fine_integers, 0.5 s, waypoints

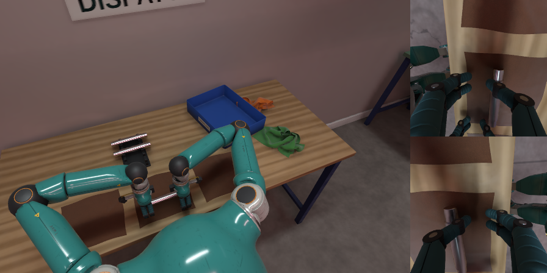R 311 -108 36, -1 0 -100, -99 16 1, 25, tips 0 -22 146, 12 20 146, -12 20 147. L 339 34 67, 0 0 -100, 98 -18 0, 24, tips 0 22 145, 12 -20 147, -12 -20 147. Base. Camera -181 104 977, 58 -37 -72, -53 -85 1
31085,-10777,3590,20308,-23893,-53,2491,0,-2175,14563,1152,2003,14636,-1151,2048,14659,33910,3387,6686,-24051,-20115,-2,2427,0,2152,14548,1151,-1984,14661,-1151,-1985,14661,0,0,0

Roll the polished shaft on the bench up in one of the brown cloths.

30994,-10778,3036,20307,-23889,-54,2502,0,-2204,14571,1151,2011,14628,-1152,2016,14667,33745,3327,3472,-23833,-20377,-4,2439,0,2130,14512,1151,-2019,14671,-1151,-2019,14671,0,-1,0
